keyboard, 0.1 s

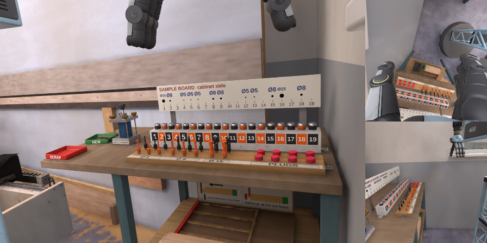R 39 -52 358, 0 100 0, -99 0 14, 152, tips 0 -92 176, 30 90 178, 0 90 178, -30 90 178. Base. Camera 311, -2 20 98, 99 10 0

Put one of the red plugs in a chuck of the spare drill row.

> f1
